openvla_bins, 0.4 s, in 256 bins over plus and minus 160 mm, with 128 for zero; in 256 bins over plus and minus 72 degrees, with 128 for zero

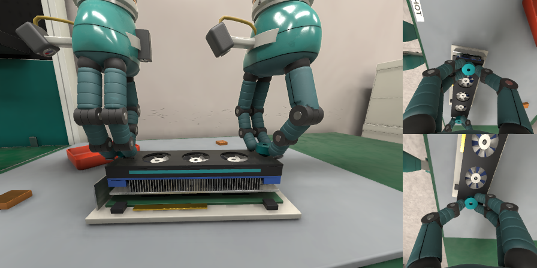R 88 11 192, 1 98 21, -29 -20 94, 15, tips 0 -16 145, 12 16 146, -12 15 146. L -102 12 190, 0 98 22, -15 -21 97, 15, tips 0 16 145, 12 -16 147, -12 -16 146. Base. Camera 141, 0 -98 -20

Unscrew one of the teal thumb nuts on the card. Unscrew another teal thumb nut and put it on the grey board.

129 127 129 127 45 110 1 128 128 128 128 128 128 128 128 128 127 127 127 128 46 110 0 128 128 128 128 128 128 128 128 128 128 128 128
